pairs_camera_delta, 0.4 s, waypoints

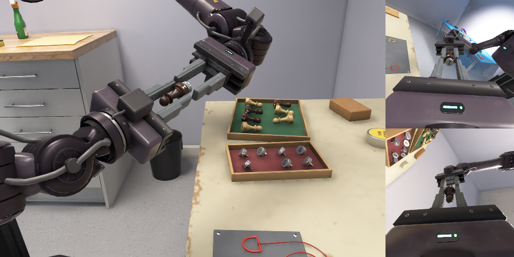R -27 -53 487, 61 -45 65, -72 -66 22, 26. L -5 -71 509, -62 48 -63, -76 -58 30, 31. Camera 350, -5 -90 -43

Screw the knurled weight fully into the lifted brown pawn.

R: position x=+1 y=+0 z=+0 rotation rx=-34.0 ry=+25.8 rz=-33.2 grip=-26 | L: position x=+0 y=-1 z=+0 rotation rx=+33.2 ry=-25.8 rz=+33.4
